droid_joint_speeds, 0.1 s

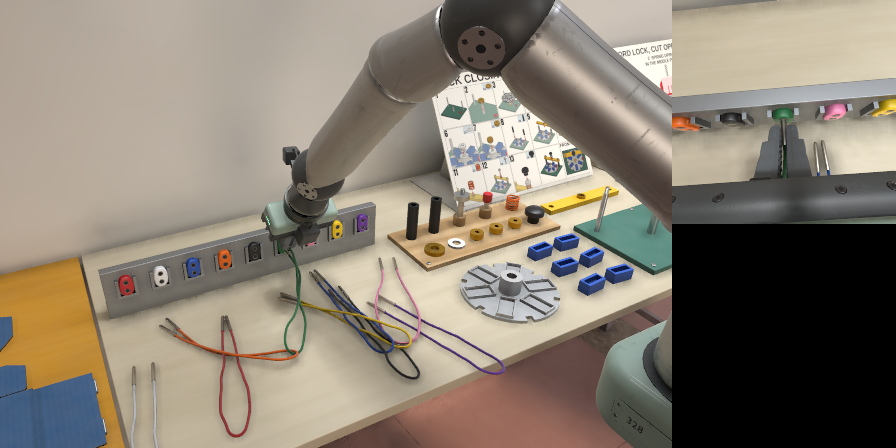R joints 35 48 -30 99 -1 9 40, 338 -577 82, 0 -58 -82, -100 0 0, 5. Torso joints 529. Camera 663 232 606, -40 -77 -49, -89 46 0

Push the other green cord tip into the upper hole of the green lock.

[0.07, 0.05, 0.04, -0.09, 0.00, 0.02, -0.02, 1.00, 0.000]
